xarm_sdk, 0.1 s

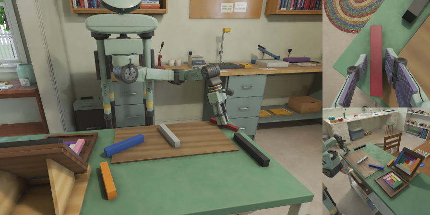R 512 467 40, 31 23 -92, 62 -79 0, 36. Camera 1313 30 450, -92 14 -37, 16 99 -1
arm.set_servo_cartesian([512.1, 466.6, 39.7, 179.7, -22.7, 38.1])
arm.set_gripper_position(258)

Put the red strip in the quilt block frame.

arm.set_servo_cartesian([513.2, 466.7, 38.7, 179.8, -22.7, 38.1])
arm.set_gripper_position(140)
